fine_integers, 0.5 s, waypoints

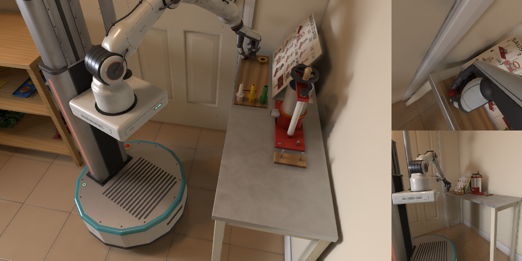R 277 773 773, 9 -6 -99, 58 81 0, 14, tips 21 49 176, 34 87 178, 9 83 176, -14 57 90, -30 56 80. Base. Camera 827 -538 1594, -40 58 -71, 83 56 -1
27745,77255,77284,9322,28911,-482,1450,2088,4914,17584,3364,8705,17790,920,8283,17641,-1375,5715,8962,-2978,5601,8046,0,0,0

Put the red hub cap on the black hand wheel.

27738,77298,78820,9323,28910,-484,0,2283,5803,17388,3273,7930,17593,904,7955,17503,-1456,5819,8172,-2968,5783,7401,-1,31,-10
